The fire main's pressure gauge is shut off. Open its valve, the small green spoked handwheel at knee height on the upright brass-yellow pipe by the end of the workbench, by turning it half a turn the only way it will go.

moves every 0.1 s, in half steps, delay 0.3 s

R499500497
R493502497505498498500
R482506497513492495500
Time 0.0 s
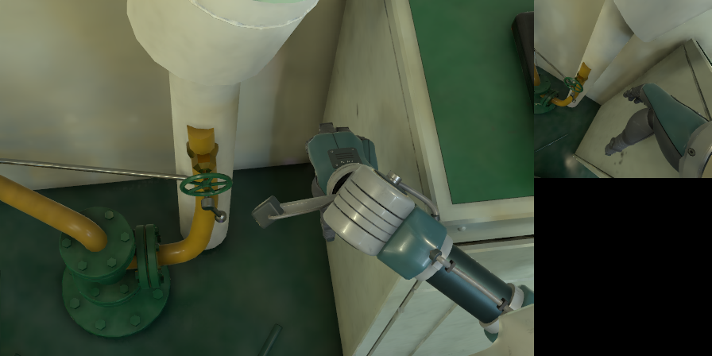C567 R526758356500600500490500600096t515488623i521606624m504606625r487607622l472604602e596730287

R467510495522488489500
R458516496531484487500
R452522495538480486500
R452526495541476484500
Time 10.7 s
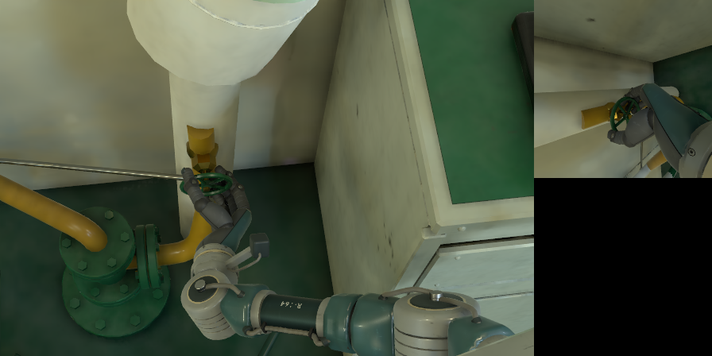C567 R486804379453502588564570533054t520509624i521580625m503576625r487577622l473577610e555745304

R508502492t498498500i500506500m500507500r500506500l500507500
R508502492t495493500i500511500m500514500r500514499l500513498
R508502492t493488499i500514500m501518500r500517499l500516496
R506502490t493487499i500516500m501518500r500515499l500515494
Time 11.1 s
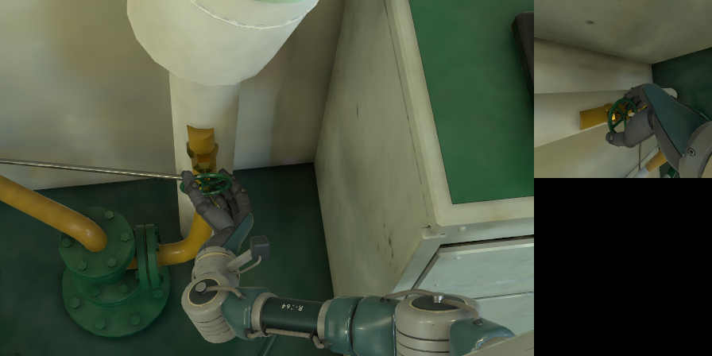C567 R487804378453503588565569532062t521505624i521584625m503580625r487582622l472582610e555745304

R510500480t496486497i500513499m501515500r500511500l500512494
R515498452t500493499
R521498422t501498500r500505500l500502499
R520498409r500503500
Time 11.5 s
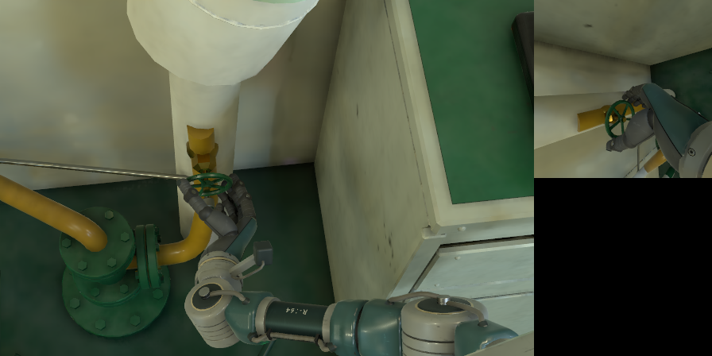C567 R489805375454503589565569531096t514490623i521603625m504602625r487601621l472601604e558747303

R514500413m500501500
R506500433r500501500l500501500
R504500454
R503498477
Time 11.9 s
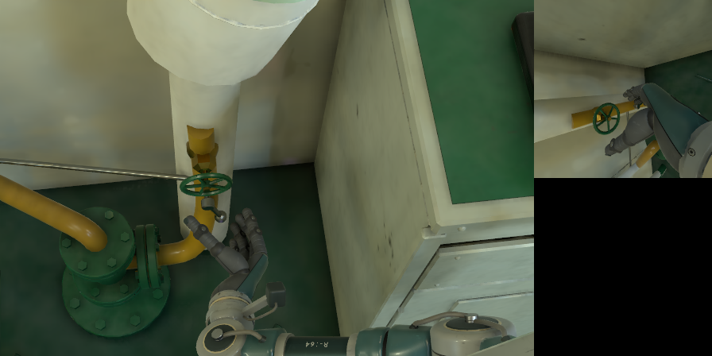C567 R493805358454504589565569531096t515488623i521606624m504606625r487606621l472603603e568752297

hold
hold
hold
hold
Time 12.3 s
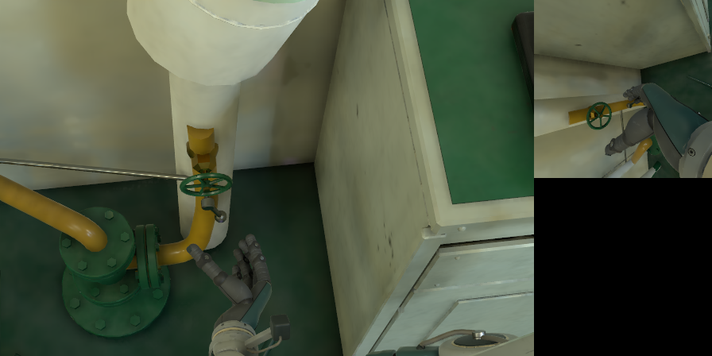C567 R493805352454503589565569531096t515488623i521606624m504606625r487607621l472603603e569754295

hold
hold
hold
hold
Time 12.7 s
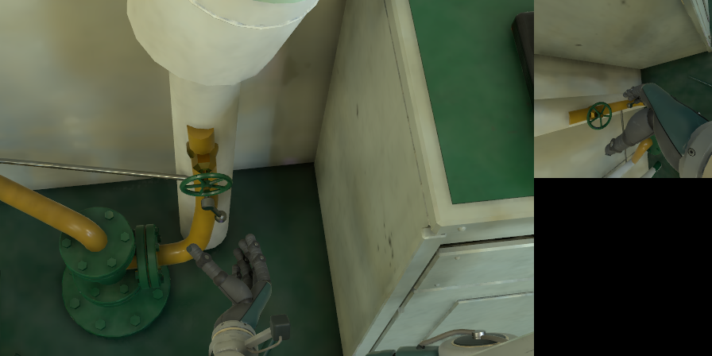C567 R493805352454503589565569531096t515488623i521606624m504606625r487607621l472603603e569754295

hold
R498498499
hold
R500500500
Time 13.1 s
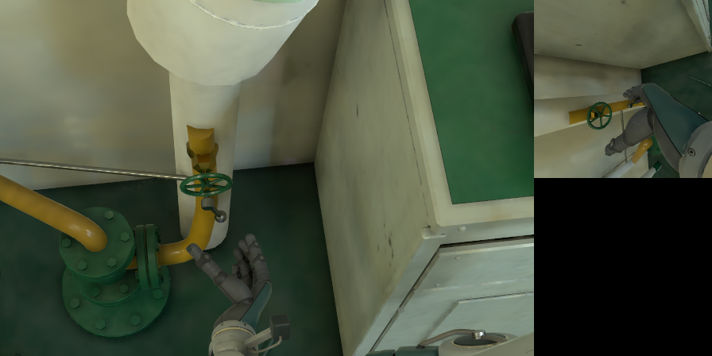C567 R493805352454503589565569531096t515488623i521606624m504606625r487607621l472603603e569754295

hold
hold
hold
hold
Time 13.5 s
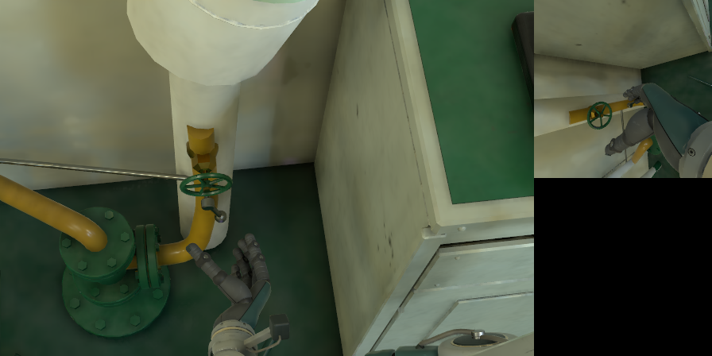C567 R493805353454503589565569531096t515488623i521606624m504606625r487607621l472603603e569754295

hold
hold
hold
hold
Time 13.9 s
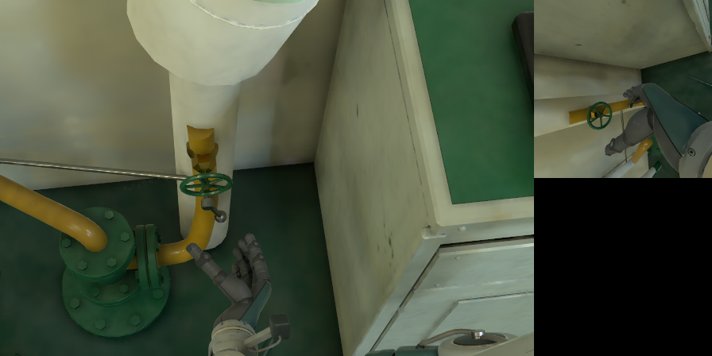C567 R493805353454503589565569531096t515488623i521606624m504606625r487607621l472603603e569754295

hold
hold
hold
hold
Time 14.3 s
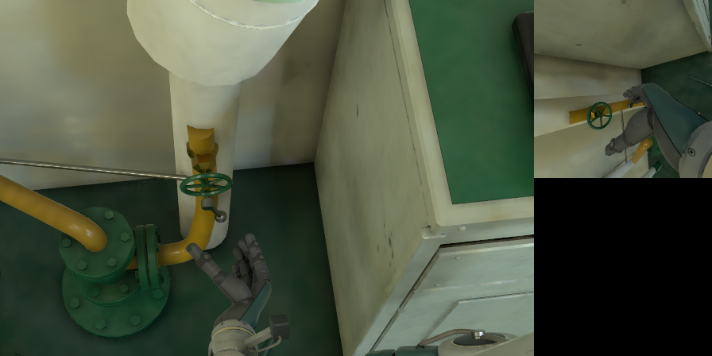C567 R493805353454503589565569531096t515488623i521606624m504606625r487607621l472603603e569754295

done
